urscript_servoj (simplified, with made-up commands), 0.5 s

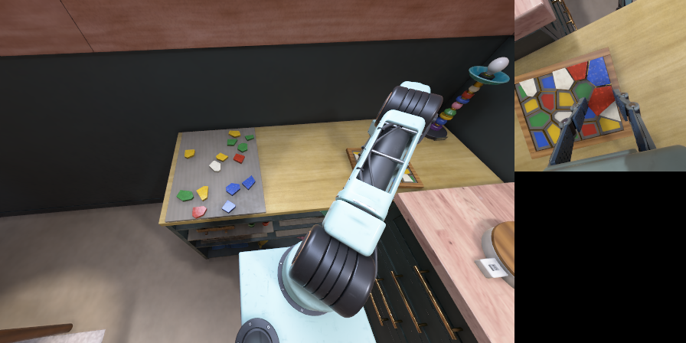R joints 40 68 -4 50 -3 72 -32, 477 -441 889, -19 2 -98, 15 99 -1, 59. Torso joints 414. Base. Head -6 54. Camera -8 128 1541, 58 -6 -81, -10 -100 0
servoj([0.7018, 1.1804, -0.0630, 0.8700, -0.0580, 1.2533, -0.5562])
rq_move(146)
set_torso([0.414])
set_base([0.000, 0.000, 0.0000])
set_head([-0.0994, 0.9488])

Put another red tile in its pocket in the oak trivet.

servoj([0.7018, 1.2307, -0.0604, 0.8342, -0.0584, 1.2500, -0.5616])
rq_move(164)
set_head([-0.1006, 0.9461])
